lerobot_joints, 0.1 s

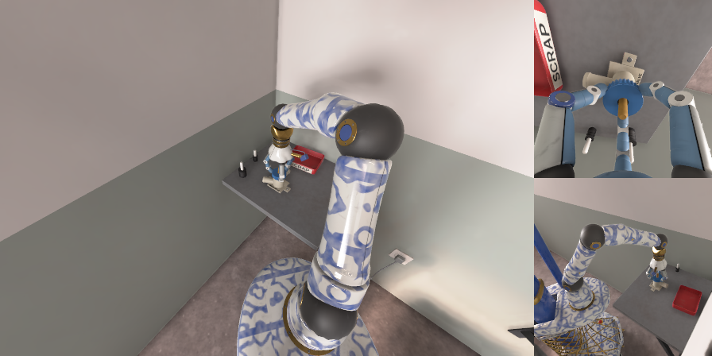R joints 30 29 37 96 -20 61 -100, 531 -27 875, 0 -1 -100, -39 92 -1, 51, tips 0 -33 146, 29 17 146, -29 17 146. Torso joints 414. Base. Head -12 48. Camera 18 134 1437, 65 -14 -74, -21 -98 0
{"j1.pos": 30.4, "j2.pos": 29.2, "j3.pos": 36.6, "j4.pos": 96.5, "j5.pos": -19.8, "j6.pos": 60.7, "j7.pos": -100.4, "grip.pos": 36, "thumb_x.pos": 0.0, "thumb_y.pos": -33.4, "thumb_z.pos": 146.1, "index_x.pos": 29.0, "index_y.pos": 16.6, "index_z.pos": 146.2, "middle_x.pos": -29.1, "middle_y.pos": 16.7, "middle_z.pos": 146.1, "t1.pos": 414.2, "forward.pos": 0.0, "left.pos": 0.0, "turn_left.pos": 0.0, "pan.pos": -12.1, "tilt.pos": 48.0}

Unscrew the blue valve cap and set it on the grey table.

{"j1.pos": 33.9, "j2.pos": 30.6, "j3.pos": 42.0, "j4.pos": 96.5, "j5.pos": -23.6, "j6.pos": 61.6, "j7.pos": -123.4, "grip.pos": 26, "thumb_x.pos": 0.0, "thumb_y.pos": -11.0, "thumb_z.pos": 137.7, "index_x.pos": 3.5, "index_y.pos": -0.7, "index_z.pos": 134.1, "middle_x.pos": -2.6, "middle_y.pos": 2.1, "middle_z.pos": 133.7, "t1.pos": 414.3, "forward.pos": -0.1, "left.pos": 0.0, "turn_left.pos": 0.0, "pan.pos": -12.1, "tilt.pos": 47.8}
